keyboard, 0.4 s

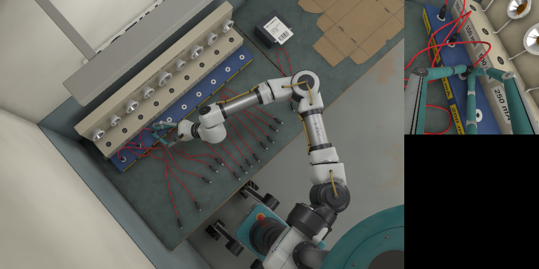R -206 1453 285, -85 52 11, 4 -14 99, 4, tips 0 -17 197, 2 2 199, -4 2 200. Base. Camera 1525, 0 98 18, 100 0 0

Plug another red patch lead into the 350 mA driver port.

> f5 z59 thumb 0 4 -2 index -4 -2 -4 middle 3 -3 -4
